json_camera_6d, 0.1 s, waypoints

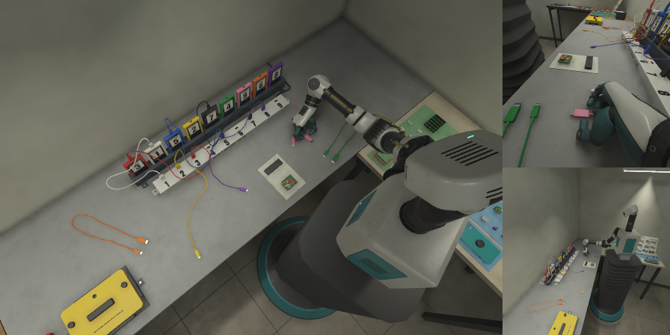R 235 -127 1283, 25 74 62, -87 46 -20, 16, tips 17 25 107, 17 69 108, 7 43 74, -10 40 66, -22 39 60. Base. Camera 1143, 1 -38 -93
{"arm": {"position": [0.235, -0.127, 1.283], "rotation": [0.430, 0.487, -0.760, -0.867, 0.459, -0.197], "gripper": 0.016, "thumb": [0.017, 0.025, 0.107], "index": [0.017, 0.069, 0.108], "middle": [0.007, 0.043, 0.074], "ring": [-0.010, 0.040, 0.066], "little": [-0.022, 0.039, 0.060]}, "base": [0.000, 0.000, 0.000]}

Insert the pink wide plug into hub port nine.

{"arm": {"position": [0.237, -0.122, 1.289], "rotation": [0.424, 0.488, -0.763, -0.871, 0.450, -0.196], "gripper": 0.015, "thumb": [0.017, 0.026, 0.107], "index": [0.017, 0.069, 0.108], "middle": [0.007, 0.043, 0.074], "ring": [-0.010, 0.040, 0.067], "little": [-0.021, 0.039, 0.060]}, "base": [0.000, 0.000, -0.001]}
